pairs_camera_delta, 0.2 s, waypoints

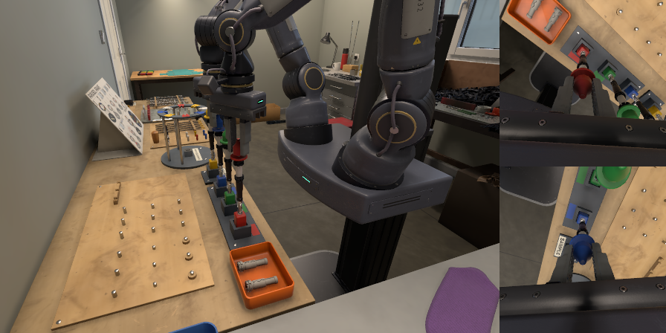R -88 -126 750, 0 89 45, -73 31 -61, 24. L -24 -41 583, 1 89 45, -80 -26 54, 24. Base. Camera 1230, 0 -89 -45

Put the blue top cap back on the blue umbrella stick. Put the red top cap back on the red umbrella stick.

R: position x=+1 y=+1 z=+1 rotation rx=+0.1 ry=+24.1 rz=+12.1 grip=-6 | L: position x=+0 y=+0 z=+1 rotation rx=+0.1 ry=+23.7 rz=+11.9 grip=-6 | base forward=+0 left=+0 turn_left=+0.0
